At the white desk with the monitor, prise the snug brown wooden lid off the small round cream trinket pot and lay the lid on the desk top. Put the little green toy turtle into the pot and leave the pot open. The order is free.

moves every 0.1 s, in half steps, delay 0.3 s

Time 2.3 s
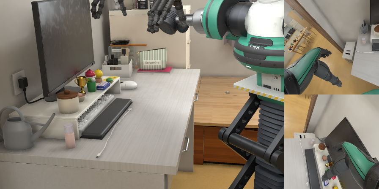C518 R468525586500600500415500447096t515488623i521606624m504606625r487607622l472604602e529539638 L517529496501600500584500554096t515512623i521394624m504394625r487393622l472396602e590495443

hold
R499502498500504500500t500503501i500499500m500499500r500498500l500499501 L498508500503500503500
R497508495498508501500t500511503i500494502m500497501 L493522496511500507500
R492516490498518501500t500504501i500498501m500498500 L485536494518500511500
R485524486496528501500t500499500 L482546491523498514500
R484530483495532503500 L480556491527498517500
R484532481495534503500 L475562492530500520500
R482532481495536503500 L475566492531500522500e524558456
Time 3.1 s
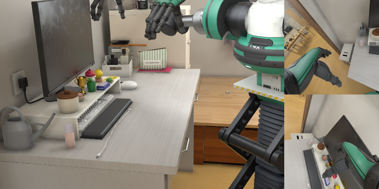C518 R466529584499600498409499458095t515494625i521602625m504604626r487605622l472603603e529541638 L514536496493599511584500554096t515512623i521394624m504394625r487393622l472396602e591501437

R482534481495538503500 L476568490531500522500
R482534481493536502500 L476568490531498522500
R482534481493536502500 L473570491534498521500
R482534481495536503500 L473570491534500521500
R483534479495536503500 L475570492531500522500
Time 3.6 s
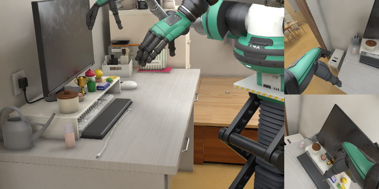C518 R462537579496600495401495487096t515490624i521602625m504604625r487605622l472603603e530543637 L507551494477591535584501554096t515512623i521394624m504394625r487393622l472396602e595514428

R483534479495536503500 L475570492531498522500e524574486
R482534481495536503500 L473570491531498522500e523576491
R482534481493538502500 L473572491532498521500e523584498
R480536480493538502500e497408489 L473572493534498521500e521594505
R480536482493536502500e492410475 L473572491533498523500e523602516
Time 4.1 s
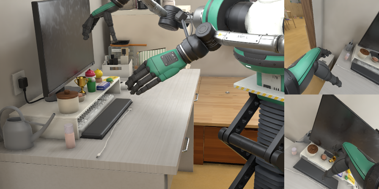C518 R457546574491599492402493520096t515490624i521602625m504604625r487605622l472603603e529536638 L499569493460570559583501555096t515512623i521394624m504394625r487393622l472396602e602534421

R480538480493536502500e484422465 L473574491531498522500
R478536480495538503500 L471572493531498522500
R478538480495538503500 L470574495533498523500
R478536480493536502500 L473570493532498521500
R478538480493536502500 L477566494529498518500
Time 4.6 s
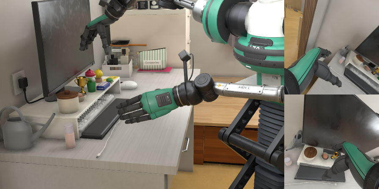C518 R451556569486599491415493553096t515490624i521602625m504604625r487605622l472603603e528513633 L492587492449541576583501556096t515512623i521394624m504394625r487393622l472396602e608558424

R478540482495536503500 L479556495525496517500
R476540480495536503500 L483546496519496513500
R474538479495536503500 L489530495513498507500
R474540479495538503500 L495512497
R476540480495538503500 L498502500502498500500
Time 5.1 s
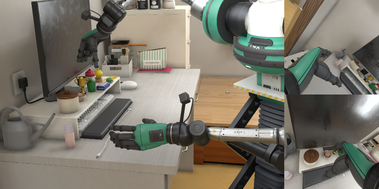C518 R444568562480598492440494580096t515490624i521602625m504604625r487605622l472603603e517501614 L485603491444510582583500556096t515512623i521394624m504394625r487393622l472396602e613589446

R477540478495536505500
R476540480495534503500
R476538480495534503500
R480532482495528503500
R486522488496520501500
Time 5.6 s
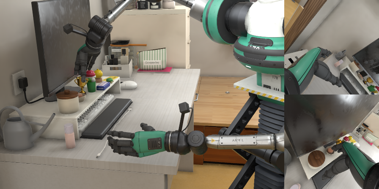C518 R438578557475597494468497595096t515490624i521602625m504604625r487605622l472603603e510502598 L484605491443507582582500557096t515512623i521394624m504394625r487393622l472396602e612591448

R493510494498512501500
hold
R500500500
hold
Rt500501500m500499500r500499500l500499501
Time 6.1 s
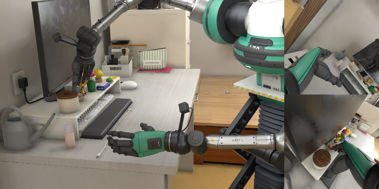C518 R434584553473596496487500599096t515490624i521602625m504604625r487605622l472603603e506508587 L484605491443507582582500557096t515512623i521394624m504394625r487393622l472396602e612591448

R494506500
R483514504
R471526507
R465536510
R469536509
R480530505
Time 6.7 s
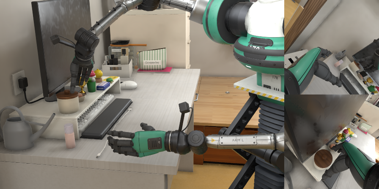C518 R430587554473596496487500599096t515491624i521602625m504603625r488604622l472601604e505510584 L484605491443507582582500557096t515512623i521394624m504394625r487393622l472396602e612591448

R491520504
R498508501
hold
Rt500501501l500499500
Rt500505501i500497500m500495500r500495500l500496502
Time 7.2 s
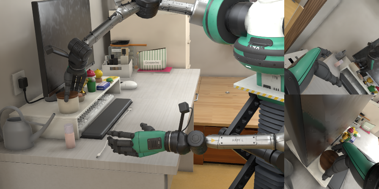C518 R425594555473596496487500599096t515491624i521602625m504603625r488604622l472601604e503515581 L484605491443507582582500557096t515512623i521394624m504394625r487393622l472396602e612591448

Ri500497500l500495502
Ri500498500m500495500r500495500l500495502
Ri500502499m500495500r500495500l500495502
Rt500497500i500508498m500495500r500495500l500494501
Rm500495500r500495500l499495501
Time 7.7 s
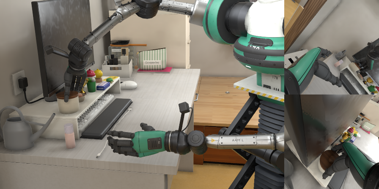C518 R425594555472596496487500599088t515495624i521596627m504599625r488599622l473594607e503516581 L484605491443507582582500557096t515512623i521394624m504394625r487393622l472396602e612591448

Rm500495500r500495500l499497500
Rm500495500r500495500l499501499
Rm500495500r500495500l499503498
Rm500495500r500495500l499503498
Rt500504501i500498501m500499500r500502500l499511497
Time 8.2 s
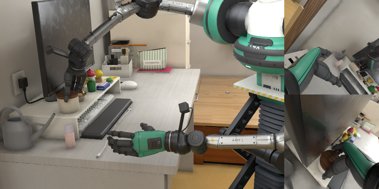C518 R425594555472596496487500599090t515492624i521603625m504592625r488592622l473583611e503516581 L484605491443507582582500557096t515512623i521394624m504394625r487393622l472396602e612591448

Rt500514503i500494502m500498500r500504500
Rt501523503i500489502m500496499
Rt501523502i500489502m500494499r500501500l500503499
Rt500517501m500491499
Ri499493502m501488499r500499500
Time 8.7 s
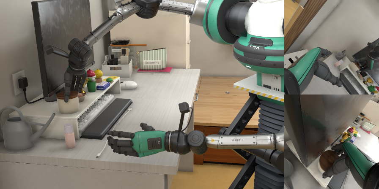C518 R425594555473596496487500599082t515498626i521600626m504589625r488591622l472591609e503516581 L484605491443507582582500557096t515512623i521394624m504394625r487393622l472396602e612591448

Ri499492502
Rt499514500r500499500
Rt498515500
R505492497
R510478494500496500500
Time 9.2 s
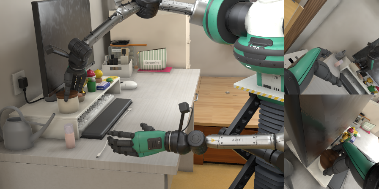C518 R425594555472596496487500599075t516502626i521595627m504589625r488591622l472592608e503515581 L484605491443507582582500557096t515512623i521394624m504394625r487393622l472396602e612591448

R529472485500488500500t500517501i500495501m501492499l500499500
R553476470500476500500
R569482456500466500500
R573486450500462500500t501517501i499493501r500499500
R575494443500462500500e509486529
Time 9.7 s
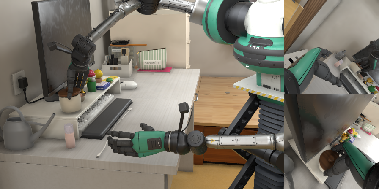C518 R430591553473596495481500598074t514502626i521594628m504587625r488591622l473592608e504512584 L484605491443507582582500557096t515512623i521394624m504394625r487393622l472396602e612591448

R574502436498464500500e503502521
R572506428499466498500e500500500 L500500500
R568512420500470498500e496502476
R564516417500474500500e489516468
R560520420500476500500
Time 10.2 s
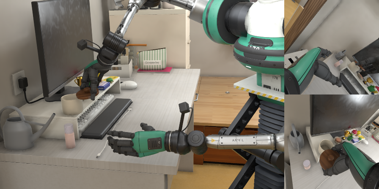C518 R451589535477596485447500585073t514503626i521595627m504586625r488590622l472591608e507506591 L484605491443507582582500557096t515512623i521394624m504394625r487393622l472396602e612591448

R548516434498480500500
R535512453498486500500e496508476
R519506474500492500500t502516500i499491501m500493499e494516490
R506502491500496500500e498506500
Re500502502
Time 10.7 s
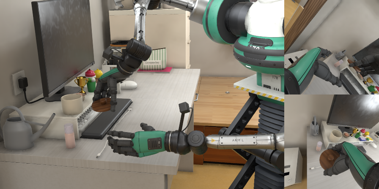C518 R465594517480596481432500573073t514503626i521595627m504586625r488590622l472591608e505508583 L484605491443507582582500557096t515512623i521394624m504394625r487393622l472396602e612591448

Rt501516500i498490501r500498500l500499501
Rt501516500i498488501m501495500l500498501
R506504508498498500500
R514512518498494500500
R528526536500488502500
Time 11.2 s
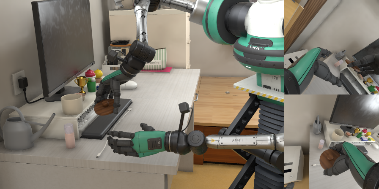C518 R467594515480596481430500571070t515504626i521595627m503583625r488589622l472591608e505510582 L484605491443507582582500557096t515512623i521394624m504394625r487393622l472396602e612591448

R543540556500482502500t501517499r500499500l500499500
R553548569498478501500
R558550573496476501500
R556554570498476501500t501518499i500487500m501496499r500498500l500499500
R553558565498478501500
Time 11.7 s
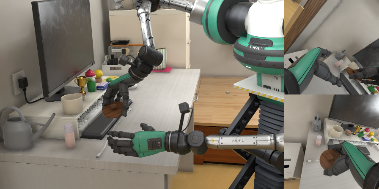C518 R475602527482596477421500562069t515504625i520595627m504582625r488587622l472589609e506511594 L484605491443507582582500557096t515512623i521394624m504394625r487393622l472396602e612591448

R543566550498484500500t501519499i499486500m500495499r500498500l500498500
R527574532498490500500t501520499i499485501m500495500r500497500l500498500
R513566516500494500500
R504550507
R501534502
